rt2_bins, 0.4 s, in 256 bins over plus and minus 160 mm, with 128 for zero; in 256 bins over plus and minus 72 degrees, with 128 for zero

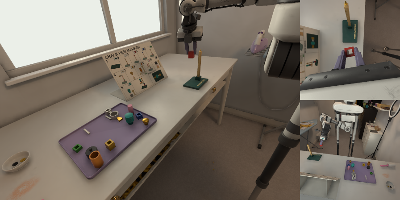R 556 -347 246, -1 -38 -92, -100 -2 2, 26. Base. Camera 368 419 436, 46 -72 -52, -87 -47 -11

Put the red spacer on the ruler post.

0 106 60 142 123 126 109 206 128 128 128
